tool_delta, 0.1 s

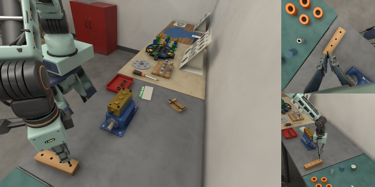R -189 437 199, 1 100 0, -52 0 86, 8. Base. Camera 541, 7 64 76, 99 -10 0

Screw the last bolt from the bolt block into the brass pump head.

R485508471500500500497 B500500500
